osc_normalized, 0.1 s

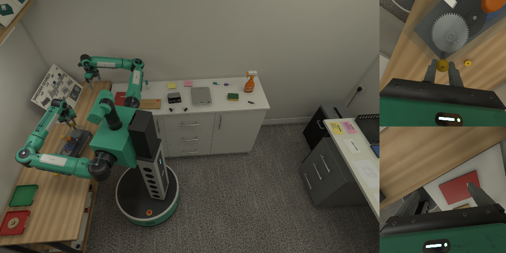R 457 -463 214, 0 0 -100, -8 -100 0, 110. L 483 -92 138, 0 0 -100, 75 66 0, 26. Base. Camera -552 720 1406, 13 -60 -79, -98 -20 0

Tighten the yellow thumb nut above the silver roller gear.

[0.000, 0.000, 0.000, 0.000, 0.000, 0.000, -1.00, 0.000, 0.000, 0.000, 0.000, 0.000, 0.000, 1.00, 0.000, 0.000, 0.000]
